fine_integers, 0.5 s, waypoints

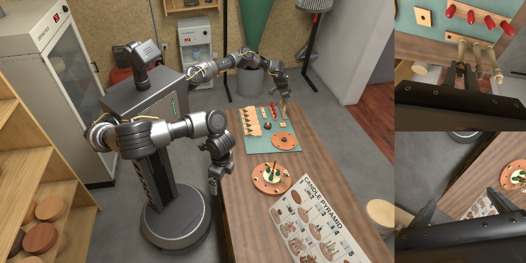R 520 -44 421, 0 0 -100, -26 97 0, 110. L 326 870 132, 24 24 -94, -71 70 0, 18. Base. Camera 867 -446 1219, -53 47 -71, 72 69 -8
52022,-4404,42126,4058,-31144,2,11000,32638,86994,13161,-10836,25989,1919,1755,0,0,0

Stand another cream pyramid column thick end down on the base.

52010,-4437,42134,4058,-31145,-3,11000,33204,85022,20238,-9764,26232,1725,32,-1,2,2
